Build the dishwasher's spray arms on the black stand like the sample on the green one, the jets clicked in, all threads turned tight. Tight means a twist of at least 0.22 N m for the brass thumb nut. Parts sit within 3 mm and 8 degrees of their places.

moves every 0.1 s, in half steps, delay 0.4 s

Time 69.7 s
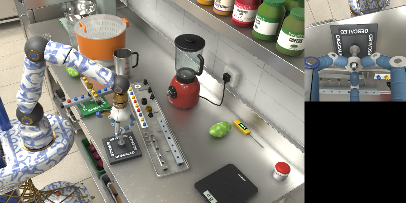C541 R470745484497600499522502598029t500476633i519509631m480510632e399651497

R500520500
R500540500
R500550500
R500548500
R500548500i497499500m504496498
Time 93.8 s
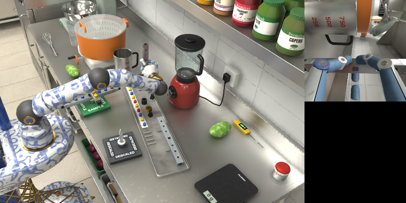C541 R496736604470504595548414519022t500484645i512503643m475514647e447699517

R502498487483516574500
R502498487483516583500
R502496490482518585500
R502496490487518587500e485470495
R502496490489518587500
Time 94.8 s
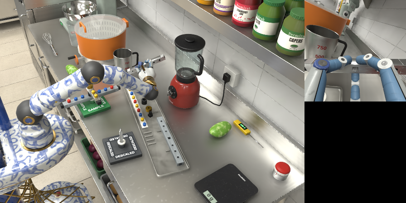C541 R498735599492501600598517508022t500484645i512503643m475515647e443687512

R510498472506520588500
R510498467511518587500
R516498458514518587500
R518498451517518584500
R520502444517516579500
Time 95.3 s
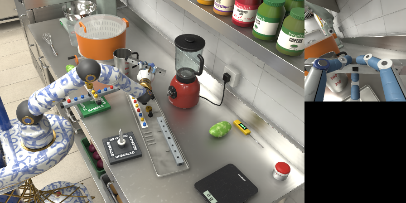C541 R500734594510499600557582495022t500484645i512504643m475515647e440682508

R520504442519516572500
R522502443518514562500
R518502449516510550500
R515502460514508536500
R512502471510506526500
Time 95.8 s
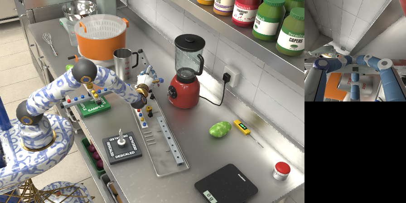C541 R505735582527497596485599507022t500484645i512504643m475515647e437678500

R505500485
R500500494501500504500
hold
R500498500
R500498500
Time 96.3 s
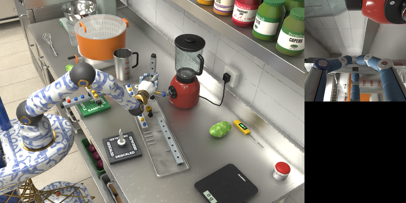C541 R509735571536496593453585521022t500484645i512504643m475515647e436677494

R500502503500500497500
R498508504500500494500
R498510504
R497510503502500496500
R499510501501500499500
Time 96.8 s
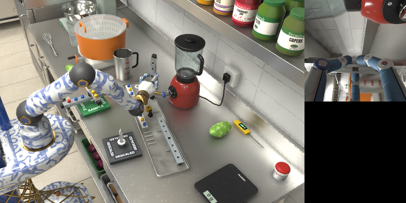C541 R509735570536497593452585521022t500484645i512504643m475515647e436677494

R500510500
R500510500
R499510499
R500510500
R500510500
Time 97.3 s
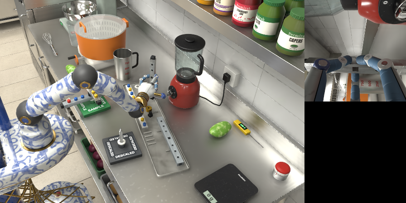C541 R508738571535495593455586522022t500484645i512504643m475515647e438679494

R500510500
R499512499
R499510499
R500510500
R500510500e504506507
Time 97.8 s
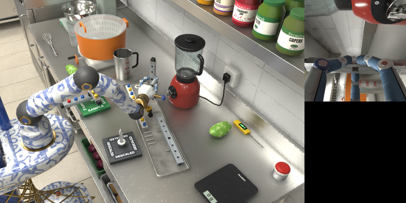C541 R508741571535495593455586522022t500484645i512504643m475515647e440681494

R500510500
R499510501
R500512500
R500498500
hold
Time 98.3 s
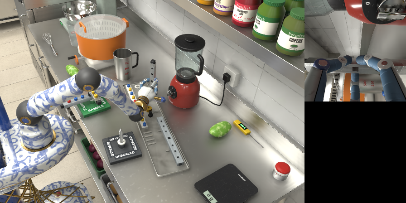C541 R508744571535495593455586522022t500484645i512504643m475514647e441683494

hold
hold
hold
hold
R500488500
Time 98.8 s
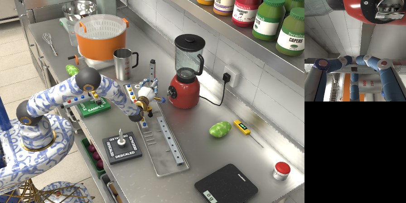C541 R508744571535495593455586522022t500484645i512503643m474513647e441683495

R500478500t500502499m514493495
R500468500
R500464500
R500470500
R500478500
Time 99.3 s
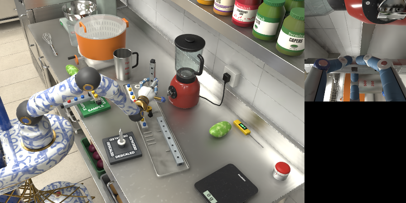C541 R508743571536495593454586522022t500484644i512503643m474513647e441683495

R500488500i494503498
hold
hold
hold
R500474497
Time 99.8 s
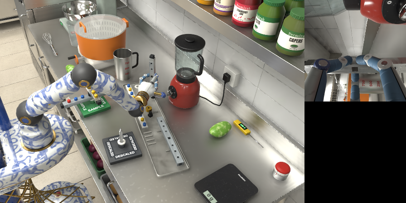C541 R508736571536495593455586522022t500485644i512504643m475514647e437678494

R499450487496506498500
R495448456480522496500
R492462419464538492500
R489480389447546489500
R490498372436548488500
R492514368428540489500
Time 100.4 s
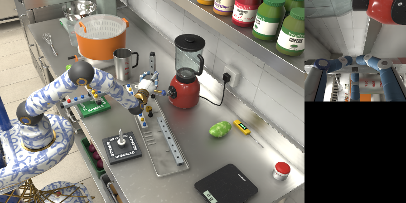C541 R508731570537496593455587522022t500485644i512504643m475514647e434674494

R493522369424528490500
R496528369422514494500i493504498
R496532369423500501500
R497534368429488507500m514492494
R499532367433476512500
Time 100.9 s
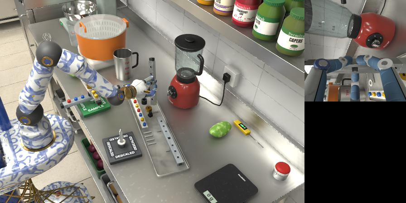C541 R506729542568530567466594493022t500485644i512504643m475514647e406654495

R500534365441466518500
R499536364446460524500
R499538364454456530500
R498538362461454532500
R498538362467454535500
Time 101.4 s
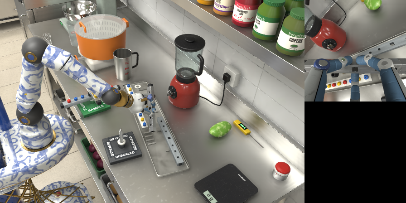C541 R504737508566565538468571437022t500485644i512504643m475514647e397651494

R498538365470454538500
R497542368468458539500
R497548371470462538500
R496554385470468532500
R497560401470474524500
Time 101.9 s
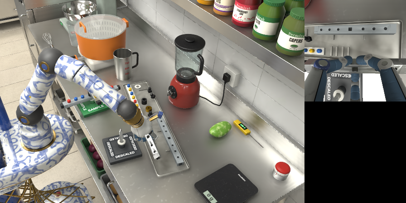C541 R502747474533590529486535407022t500485644i512504643m475514647e414659486

R497556419472480517500
R498550432475484514500
R499538450481488509500t500501500i493504498
R499526466486490505500
R498512483m515493494
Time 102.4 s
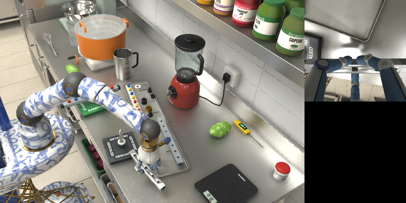C541 R500759442498599510510510401022t500485644i512504643m475514647e434678477

hold
hold
R500500500
hold
R500504500503500503500
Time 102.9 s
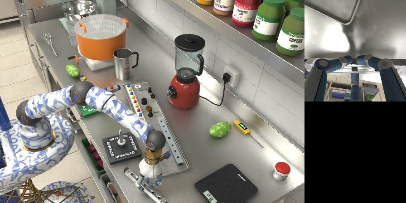C541 R499768430490599495519497402022t500484645i512504643m474514647e439685476

R499508501504498504500
R500510500
R501508501
R499510501
R499510501
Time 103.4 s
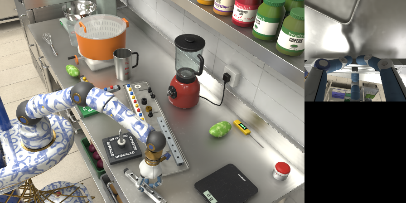C541 R499769430489599496520498402022t500485645i512504643m475515647e439686475

R500510500
R500510500m515492494
R500498500
hold
hold
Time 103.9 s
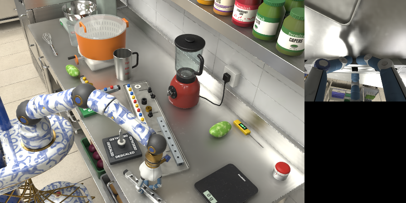C541 R499771430488599497520499402022t500485645i512504643m475515647e440688475

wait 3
Ri496501499m511494496
Rt500501500i498501500m504498499
Rt500499500i501500500m499500500
Ri501501500m499501500
Rt500497500i502502500m499501500
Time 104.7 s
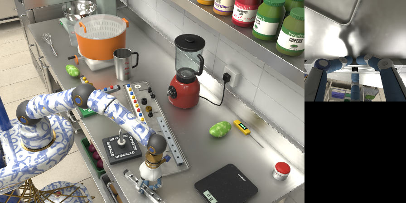C541 R499771430488599497520499402022t500485645i512504643m475515647e440688475

R500500500t500497500i503502500m499501500
Rt500491500i508506501m496502499
Rt500488501i511508502m494503499
Rt500489501i510509502m496502499
Ri507507503m499500500
R500496500t500497501i504504502m502499500
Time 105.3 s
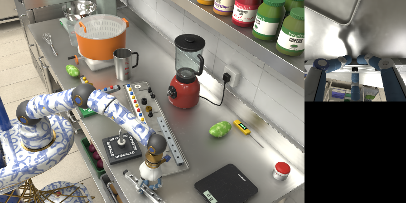C541 R499771430488599497520499402027t500482645i514505643m472516648e440688475

R500474503m504498500
R500450508500498500500m504498500
R499434535503486500500i501501500
R500432569504472499500
R500444602506460497500
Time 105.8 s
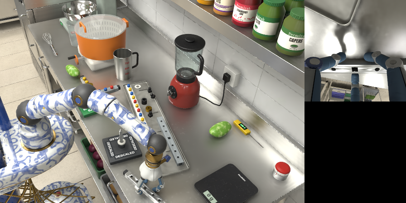C541 R499771430488599497520499402048t500470646i526515646m469518647e440688475

R500462620507452499500
R503480632507446499500
R501492636507444499500
R501498639509444498500
R499500637507446496500
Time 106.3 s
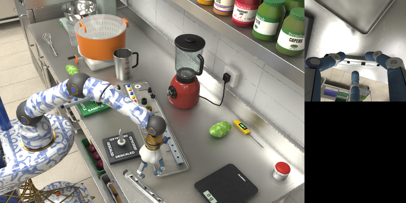C541 R499757443490599497537501407047t500469647i527516647m472516647e435678482

R501500636507446496500
R501500639506444497500
R502498638504444496500
R501500639504444496500
R499500637504446496500
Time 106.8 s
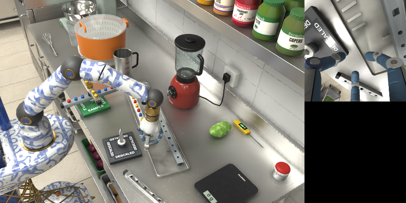C541 R501754478494600498577504436047t500469647i527516647m472516647e428669495

R501500636504446496500
R499500637504444496500
R499500637504444496500
R502500638503446495500
R502500638503446495500
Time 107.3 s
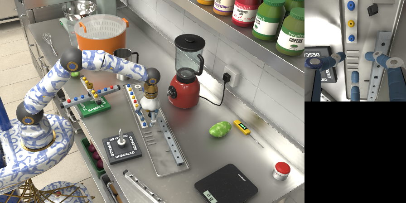C541 R502754514498600500598502482047t500469647i527516647m472516647e427667506

R499502637502444493500
R500502635502444493500
R499506627502448493500
R501510615500454494500
R500518596502462496500
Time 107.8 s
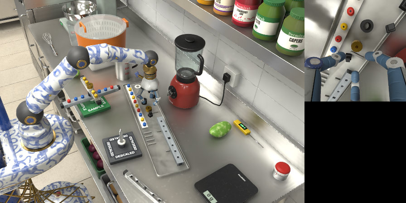C541 R503754550501600501595498532047t500469647i527516647m472516647e430673518

R500524575502470496500
R500528545502482496500
R502528520500492497500
R501520504
hold
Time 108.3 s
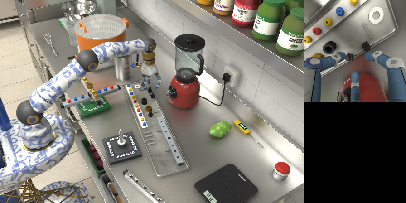C541 R504756582505600503572495569047t500469647i527516647m472516647e434688534

hold
hold
R497508503501500501500t500503500i498499500m502499500
R496518504t500505500i496497500m504497500
R497522503t500505500
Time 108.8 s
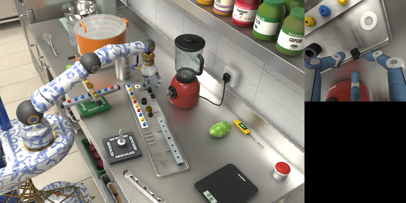C541 R504762588506600503566493575047t500469647i527516647m472516647e435693538

R499518501t500505500i496497500m504497500
R500514500t500505500i496498500m504498500
R500508500t500505500i496498500m505498500
Rt500505500i496498500m505498500
R499500499t500505500i496498500m504498500
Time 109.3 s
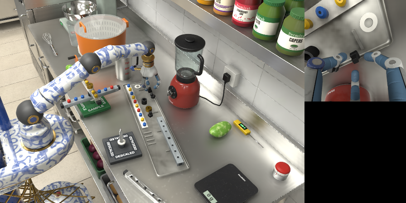C541 R503765589506600504566493575039t500473647i524514647m475514647e436693538

Rt500505500i496498500m504497500
Rt500505500i496498500m504497500
Rt500505500i496498500m504497500
Rt500505500i496497500m505497500
Rt500505500i496497500m505498500
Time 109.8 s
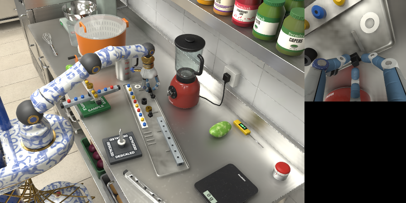C541 R503767589506600504566493575026t500480647i519511647m481511647e436694538

Rt500499500i495497500m501500500
R500496500t500499499i495498500
R500494500500498500500t500504498i497499498m505497497
R499494499500488500500t500508497i494497496m509494496
R496496496500472500500t500509497i493496495m511494495
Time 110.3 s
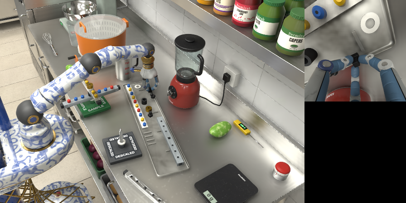C541 R503767588506600504566493575014t500487647i514508647m486508647e436693538

R492498494500456500500
R491498492499446501500
R491498490499440501500t500507497i491496496m510492495
R489500491500440500500t500508496i490496495m511492494
R491500492501446501500t500509496i489496494m512491493
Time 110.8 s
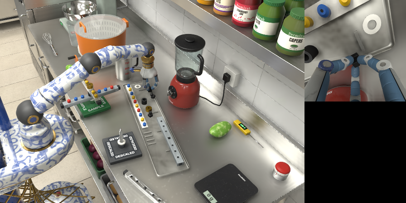C541 R503766588505600505558493581011t500488646i512506646m487508647e436693537

R492498494501454501500
R496500496500468500500
R496498496501478499500t500508496i491497496m511492494
R497500500500488500500t500507497i492498497m510493495
Ri493498497m509493495
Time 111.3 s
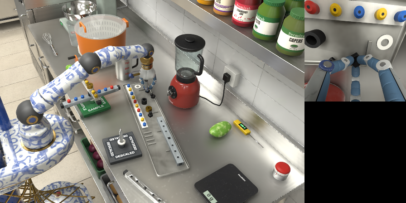C541 R500766586502600506512494599010t500488647i511506646m487508647e437690533

R500500500
hold
hold
R501504499
R501506499
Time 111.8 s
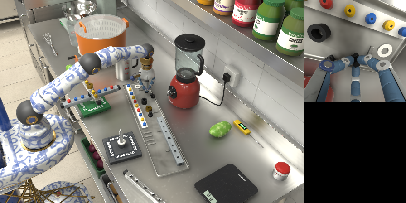C541 R499766586501600507493493600011t500488647i512506646m487509647e437689531

R500506500
R500504500
hold
hold
Ri492499497
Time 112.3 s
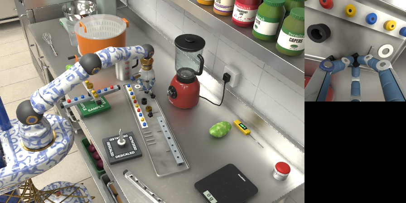C541 R499767586501600507493493600011t500488647i512506646m487509647e437690531

hold
Rt500505498i494499498m507494496
Rt500502499i498499499m503498499
Rt500499500i501500500m499500500
Rt500498500i501500500m499501500
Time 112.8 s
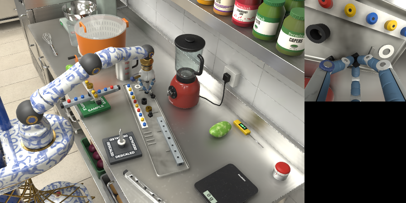C541 R499767586501600507494493600011t500488647i512506646m487509647e437690531

Rt500498500i502501500m498501500
Rt500498500i502501500m498501500
Rt500494500i505503500m496502500
Rt500492500i505503500m496502499
Rm497501499
